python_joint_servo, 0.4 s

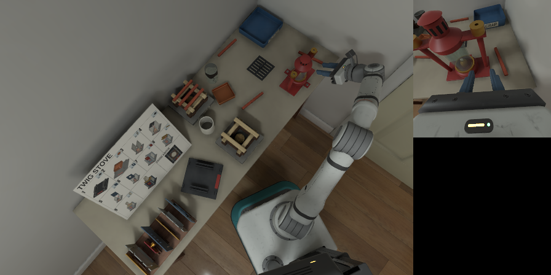R joints 55 37 84 59 68 75, 567 -408 79, 69 39 -61, 42 -90 -10, 35. Torso joints 302. Camera 142 218 1340, 28 -4 -96, -42 -90 -9
arm.servo_j([0.951, 0.640, 1.462, 1.022, 1.180, 1.317])
arm.gripper.move(0.035)
torso.move(0.302)

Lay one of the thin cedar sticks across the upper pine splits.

arm.servo_j([0.928, 0.816, 1.184, 1.024, 1.220, 1.293])
